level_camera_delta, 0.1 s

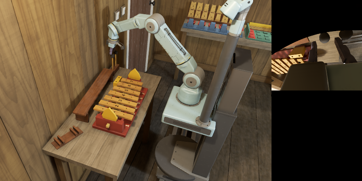R -143 779 1428, -16 99 4, 33 2 94, 44. Base. Camera 979, 3 62 78, 100 -5 0

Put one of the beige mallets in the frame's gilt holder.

R500508501500500500500
